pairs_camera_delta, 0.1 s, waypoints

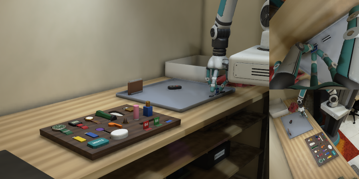R 383 -10 1526, 1 97 24, -74 -16 66, 16, tips 0 -16 146, 112 -37 129, 9 13 147, -10 13 147, -112 -36 129. Base. Camera 1179, -1 -97 -24

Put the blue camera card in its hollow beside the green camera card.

position x=+0 y=+4 z=+1 grip=+1 thumb thumb_x=+0 thumb_y=+0 thumb_z=+0 index index_x=+0 index_y=+0 index_z=+0 middle middle_x=+1 middle_y=+0 middle_z=-1 ring ring_x=+0 ring_y=+0 ring_z=+0 little little_x=+0 little_y=+0 little_z=+0 | base forward=+0 left=+0 turn_left=+0.0
